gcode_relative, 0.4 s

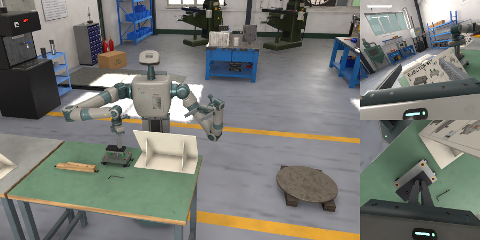R 477 -186 980, 1 0 -100, 83 56 1, 8. L 441 318 1184, 71 -70 -7, -71 -70 -13, 128. Base. Camera 2160 282 2002, -90 -3 -44, -3 100 -1

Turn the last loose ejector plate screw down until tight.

T1 G91 G1 X-0.2 Y-0.3 Z-0.1 A0.1 B0.4 C-48.3 S0.0
